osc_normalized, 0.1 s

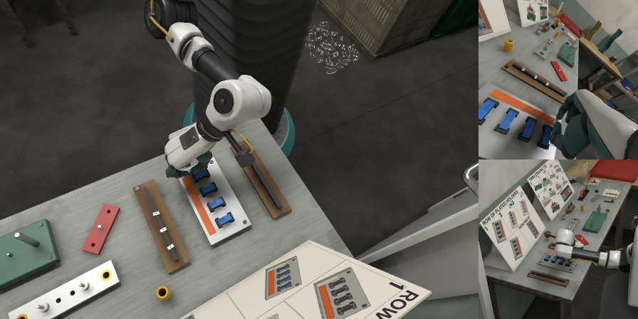R 343 -486 40, 0 0 -100, -30 -95 0, 0, tips 18 35 106, 19 55 108, 7 44 68, -10 41 61, -21 40 55. Base. Camera 625 -629 684, -33 35 -88, 62 78 8

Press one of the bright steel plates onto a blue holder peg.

[0.000, -0.002, -0.001, 0.000, 0.000, 0.000, 1.00, 0.000, 0.000, 0.000, 0.000, 0.000, 0.000, 0.000, 0.000, 0.000, 0.000, 0.000, 0.000, 0.000, 0.000, 0.000, 0.000, 0.000, 0.000]
